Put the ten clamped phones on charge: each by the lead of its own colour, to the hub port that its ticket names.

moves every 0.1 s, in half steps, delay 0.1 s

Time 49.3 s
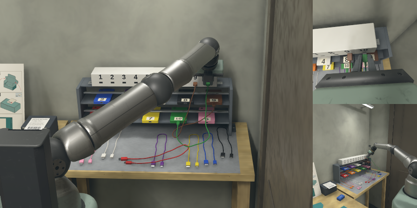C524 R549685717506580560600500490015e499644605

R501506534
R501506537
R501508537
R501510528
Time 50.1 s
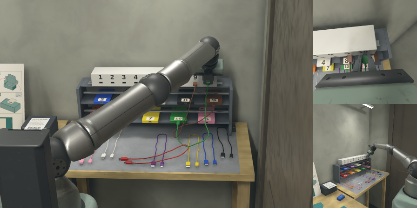C524 R550685718506580560600500490015e498645607

hold
hold
R498502504500498500510
R497502503500498500507
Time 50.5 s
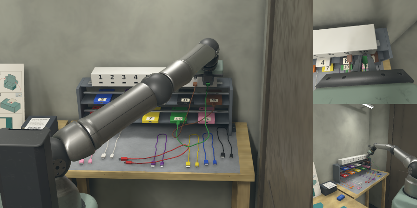C524 R549685719506579561600500490015e499644605

hold
hold
R501500499
R499500490
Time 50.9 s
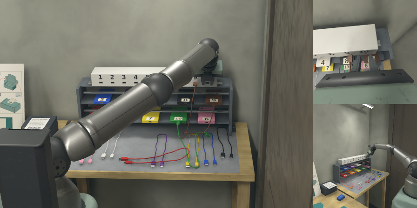C524 R549686719505579561600500491022e499644606

R500500479
R499498469
R496502469
R496500471e521484457
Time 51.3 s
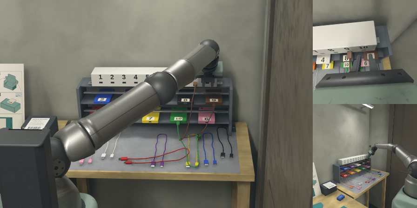C524 R549686715506579561600500491022e503641599

R497500476
hold
R499500496
hold
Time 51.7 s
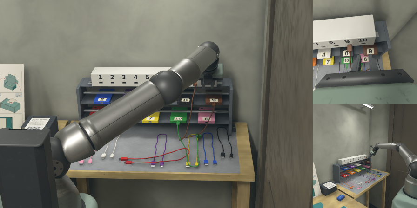C524 R548685710506579561600500491022e506637592

R500500500500500500487
hold
hold
hold
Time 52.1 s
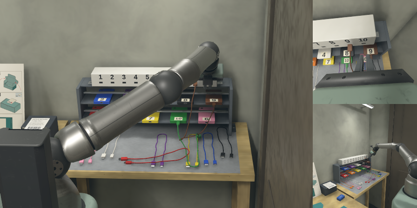C524 R548686710506579561600500491007e506637592

R501500501
R501500513
R500500524
R502502523
R503500516
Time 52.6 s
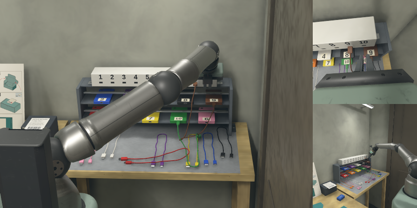C524 R548686712505579561600500491007e505639596

R502500509
R500500508
R502498509
R501500507
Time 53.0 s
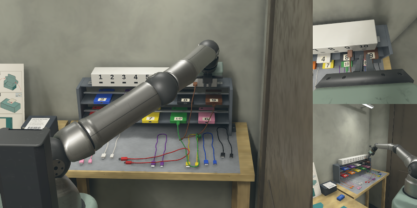C524 R549686715505579561600500491007e503641599

R500500506
R500500500
R500500492
R499500484
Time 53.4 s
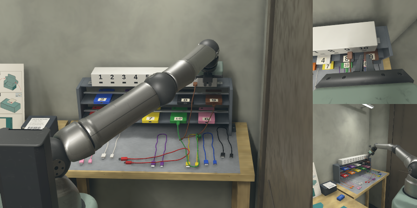C524 R549686716505579561600500491007e502642601

R498498483
R498500486500500500515
R499502490
hold
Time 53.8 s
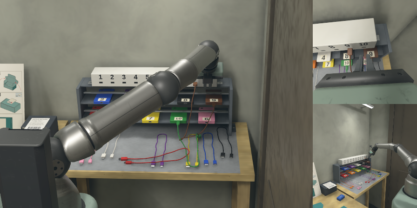C524 R548686713506579561600500491021e504639596

hold
hold
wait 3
R499498493
R498498483
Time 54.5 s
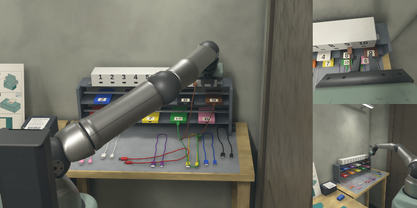C524 R548686712506579561600500491022e505639596

R499500474
R497502470
R497500473
R498500477
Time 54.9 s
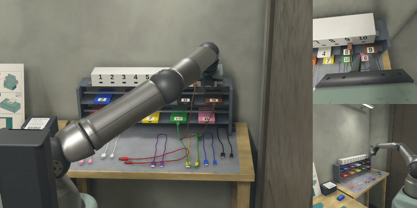C524 R548686707506579561600500491022e507635589

hold
R500500497
R500500500500500500486
hold
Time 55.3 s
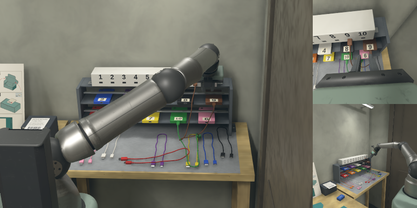C524 R548686704506579561600500491022e508634586

R500500500
hold
R499500501
R501500510
R503500521
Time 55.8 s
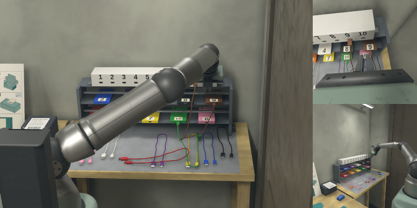C524 R548686705506579561600500491007e508634586

R502500523
R502500520
R502500517
R501500516
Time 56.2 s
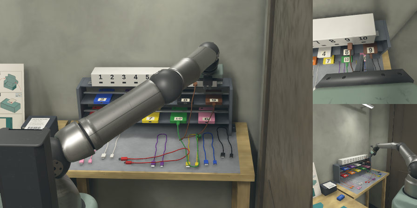C524 R548685709506579561600500491007e506636591

R501500513
R502500511
hold
R500500500
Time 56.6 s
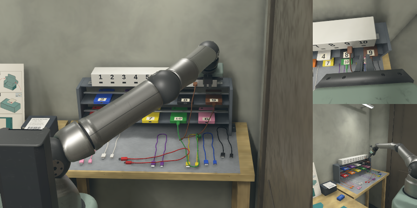C524 R549686712506579561600500491007e505638595

R498500486
R499500474
R497498473e515488465
R498500480500500500515
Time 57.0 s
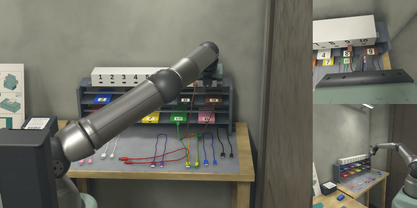C524 R548686709506579561600500491007e506636592

R499500487
hold
R500500500
hold
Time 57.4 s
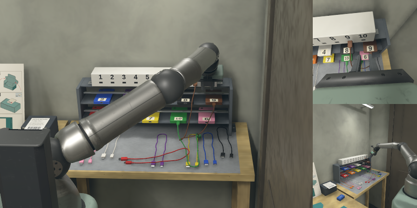C524 R548685706506579561600500491022e507635588

hold
hold
R502492496
R499482490
R488476481499494501500
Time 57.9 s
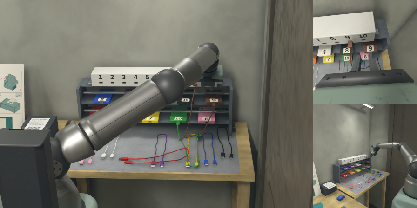C524 R548685706506579561600500491022e507635588

R473482473497486500500
R451506469495470497500
R428530468492456497500
R415550466489448497500
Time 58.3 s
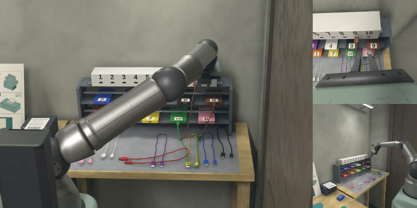C524 R542682701499580560600499503022e509631582

R406558464490444495500e520524480
R403560464489442494500e516528485
R406560464490442492500
R404562465492440491500
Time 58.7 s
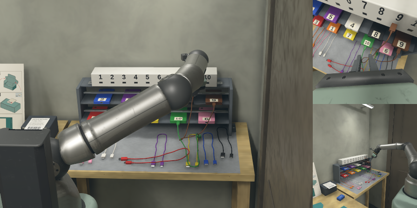C524 R522694693480585548590497543022e512635577

R404562465492442491500
R404560465493442490500e505524509
R403560464495442488500
R404560462496442490500
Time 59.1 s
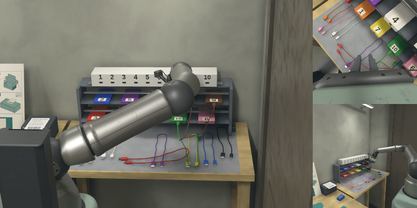C524 R500708685468589532561494579022e514640577

R404560465498442489500
R408560467499444487500e496520525
R412560468499448490500
R431556474500460492500
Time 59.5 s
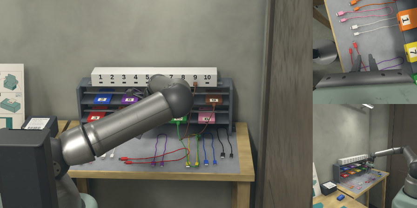C524 R479721677467593516521491597022e513644582

R453550480500472494500
R478534490500486497500
R493522498500496500500
R500510500
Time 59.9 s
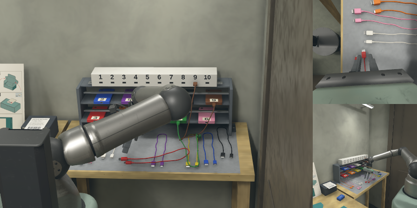C524 R468732673468594508498491600022e512647586

R500502500500500500500
R500500500
hold
R501502501499500499497
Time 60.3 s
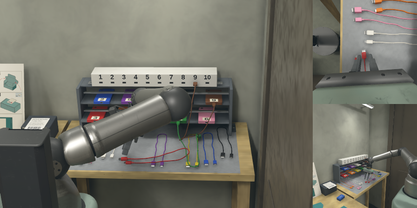C524 R468733673468594508497491600022e512648587

R500514500490502492500
R497524500484502485500
R497526500488502487500
R500522500495502494500
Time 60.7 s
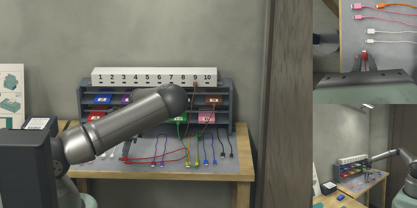C524 R467736673473596502498497600019e509647592

R501520499e500518508
R500516500
R500508500
R500502500500500500481
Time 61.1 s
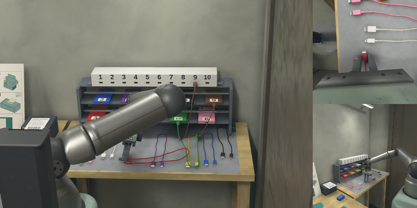C524 R467741673476597500499500600019e508649594

hold
hold
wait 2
R500492500
R500478500
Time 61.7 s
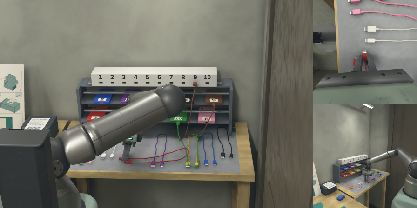C524 R467741673476597500499500600015e508649594

R501458499500502500500
R506440500499508499500
R515422502500518500500e500456476
R525410504500528500500e500450467
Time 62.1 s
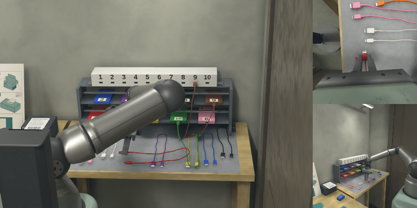C524 R468732673476597500501500600015e508643592

R534400505499538501500e496442466
R535396506499542501500e492438464
R537398505500544500500e488438463
R538398503500544500500e485440465
